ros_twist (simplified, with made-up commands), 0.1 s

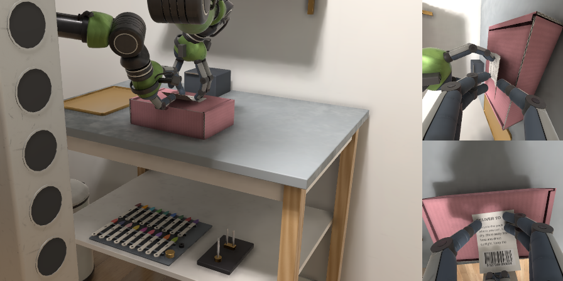R 497 -17 847, 3 0 -100, -3 -100 0, 37, tips 0 -27 145, 12 25 146, -12 27 147. L 409 -16 868, 91 1 -42, -42 0 -91, 13, tips 0 16 145, 12 -15 147, -12 -15 146. Base. Camera -609 -677 1170, 83 45 -34, 48 -88 2

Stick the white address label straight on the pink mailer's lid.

right_twist: {linear: {x: 0.000, y: 0.000, z: 0.000}, angular: {x: 0.00, y: 0.00, z: 0.00}}
right_gripper: {position: 0.037}
right_thumb: {thumb_x: 0.000, thumb_y: 0.000, thumb_z: 0.000}
right_index: {index_x: 0.000, index_y: 0.000, index_z: 0.000}
right_middle: {middle_x: 0.000, middle_y: -0.015, middle_z: -0.007}
left_twist: {linear: {x: 0.000, y: 0.000, z: 0.000}, angular: {x: 0.00, y: 0.00, z: 0.00}}
left_gripper: {position: 0.014}
left_thumb: {thumb_x: 0.000, thumb_y: 0.000, thumb_z: 0.000}
left_index: {index_x: 0.000, index_y: 0.000, index_z: 0.000}
left_middle: {middle_x: 0.000, middle_y: 0.000, middle_z: 0.000}
cmd_vel: {linear: {x: 0.000, y: 0.000}, angular: {z: 0.00}}
